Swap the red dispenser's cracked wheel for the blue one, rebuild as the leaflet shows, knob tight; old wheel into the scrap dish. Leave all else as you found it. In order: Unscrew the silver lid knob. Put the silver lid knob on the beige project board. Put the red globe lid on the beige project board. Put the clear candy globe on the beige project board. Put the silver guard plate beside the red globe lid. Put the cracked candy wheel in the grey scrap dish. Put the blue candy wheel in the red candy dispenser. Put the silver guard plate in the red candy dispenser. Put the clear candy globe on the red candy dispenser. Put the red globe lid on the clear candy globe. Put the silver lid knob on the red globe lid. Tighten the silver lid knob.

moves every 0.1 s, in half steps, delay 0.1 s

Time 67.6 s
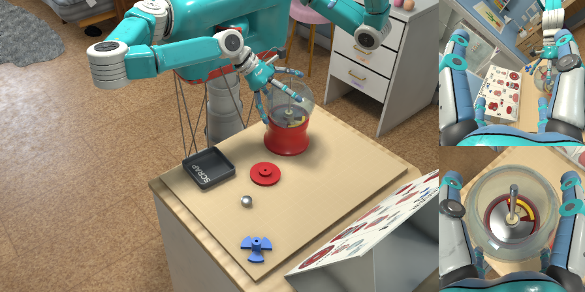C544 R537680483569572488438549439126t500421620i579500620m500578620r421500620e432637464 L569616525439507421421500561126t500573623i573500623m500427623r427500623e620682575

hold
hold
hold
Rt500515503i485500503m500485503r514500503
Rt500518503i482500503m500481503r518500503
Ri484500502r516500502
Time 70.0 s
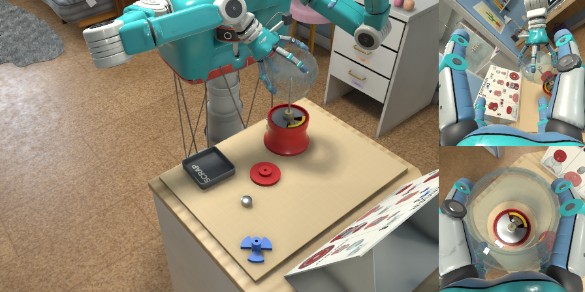C544 R538654482568572488438549439124t500431624i569500623m500568623r433500624e432623467 L569616525439507421421500562126t500573623i573500623m500427623r427500623e620682575

R498450502e499474510
R498474502
hold
R500496502
hold
R500494500
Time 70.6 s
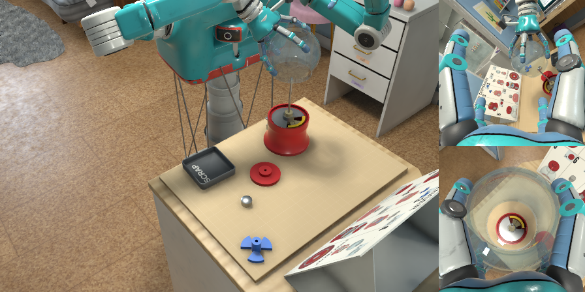C544 R538643482568572488438549439124t500431624i569500623m500568623r433500624e433618469 L569616525439507421421500562126t500573623i573500623m500427623r427500623e620682575

R507484488500498500500
R518472473t500512502i478499504m501477503r520499503
R533472452500496500500
R542484434500492500500
R542518430500492500500i478499504m501477503r520499503
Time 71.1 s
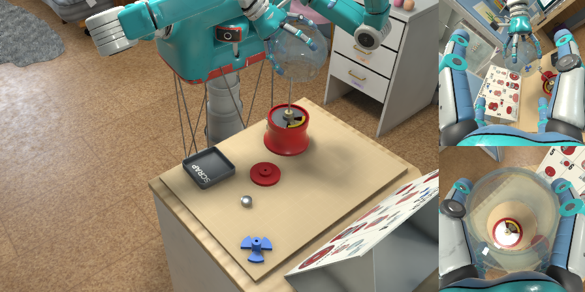C544 R542639476569572490439549437124t500431623i569500623m500568623r433500624e436618468 L569616525439507421421500562126t500573623i573500623m500427623r427500623e620682575

R540552436500494500500i477499504m501477503r520499503
R536572444498494500500i477499504m501477503r520499503
R531580450498494498500i477499504m501477503r520499503
R531580452498494498500i478499504m501477503r520499503
R531580452500494500500i478499504m501477503r520499503
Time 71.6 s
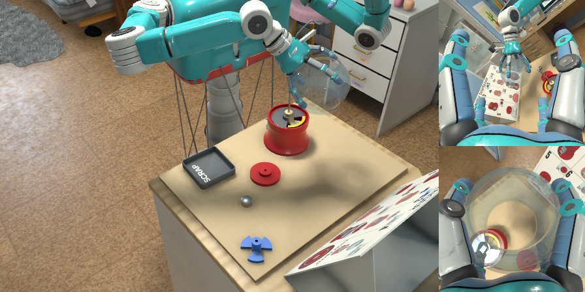C544 R553654459569572495444549433123t500431623i569500623m500568623r433500624e445629465 L569616525439507421421500561126t500573623i573500623m500427623r427500623e620682575

R531580454500494500500i477499504m501477503r520499503
R529582454500494500500i477499504m501477503r520499503
R529580452498494500500i477499504m501477503r520499503
R529580454498494500500i477499504m501477503r520499503
R524580463500496500500i477499504m501477503r520499503
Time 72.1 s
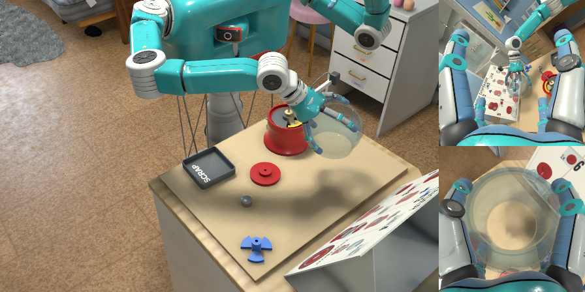C544 R562678446569572499448549430123t500431623i569500623m500568623r433500624e454644463 L569616525439507421421500561126t500573623i573500623m500427623r427500623e620682575

R518576473500498500500i477499504m501477503r520499503
R509568485498498500500i477499504m502477503r520499503
R502560496i477499504m502477503r520499503
R498544502i477499504m502477503r520499503
R498526502i477499504m502477503r520499503
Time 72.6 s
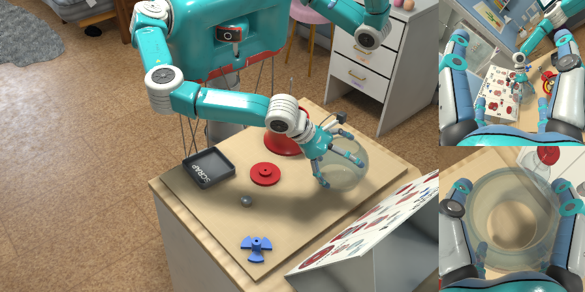C544 R566699439569572501450549428123t500431623i569500623m500568623r433500624e461657465 L569616525439507421421500561126t500573623i573500623m500427623r427500623e620682575

R500510502i477499504m502477503r520499503
Ri477499504m502477503r520499503
Ri477499504m502477503r520499503
Ri477498504m502477503r520498503
Rt500497500i503500500m500503500r499500501
Rt500496499i506500498m500506498r496500499
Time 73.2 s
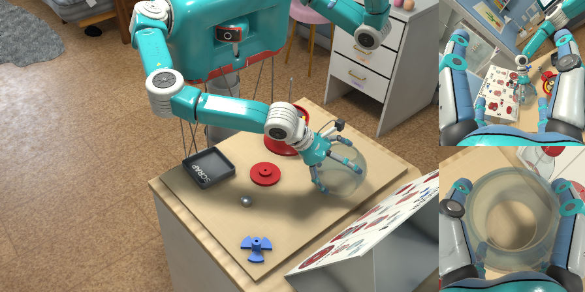C544 R566702439570572501450549429124t500431623i569500623m500568623r433500624e461659465 L569616525439507421421500562126t500573623i573500623m500427623r427500623e620682575

Ri507500497m500507497r494500498
Rt500496498i507500497m500507497r493500497
Ri504500499m500503499r495500498
Rt500497499i501500500m500499501
Rt500497500i500500501m500498502
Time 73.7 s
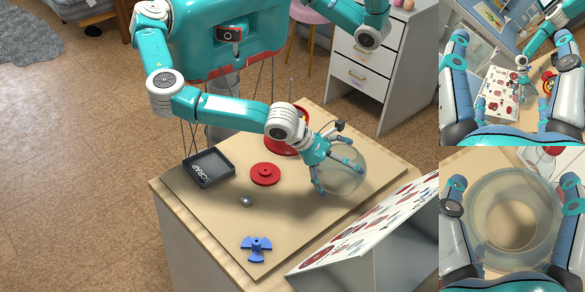C544 R566703439569572501450549429126t500425621i578500620m500576620r425500621e461659465 L569616525439507421421500562126t500573623i573500623m500427623r427500623e620682575

Rt500497499i501500500r499500500
Rt500497499m500500501
Rm500502500r499500500
Rm500503499r498500500
Rm500503499
Rm500503499r498500499
R496496502
R486486501
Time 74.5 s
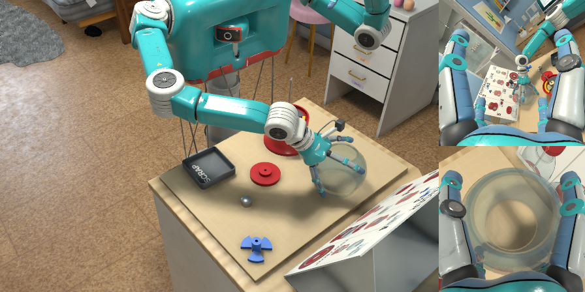C544 R566703439569572501450549429126t500421620i578500620m500578621r422500621e461659465 L569616525439507421421500562126t500573623i573500623m500427623r427500623e620682575

R474472500
R464458500
R458452501e457468489
R464458502
R474470502
